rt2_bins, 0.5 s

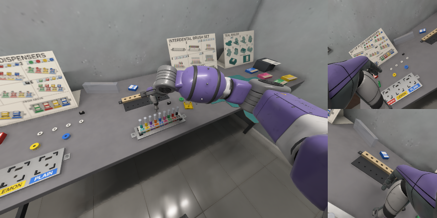R 572 -162 68, 1 1 -100, 100 0 1, 31, tips 15 15 125, 15 77 126, 7 44 74, -10 41 66. L 379 358 322, 0 0 -100, -100 0 0, 96, tips 15 12 123, 21 -106 124, 4 -106 125, -13 -107 122. Base. Head -25 45. Camera 185 -35 442, 64 -31 -70, -43 -90 0

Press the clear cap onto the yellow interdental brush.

0 85 157 163 128 128 128 212 128 132 127 128 123 127 128 128 127 128 128 127 128 128 128 128 128 128 0 128 128 128 128 128 128 128 128 128 128 128 128 128 128 128 128 128
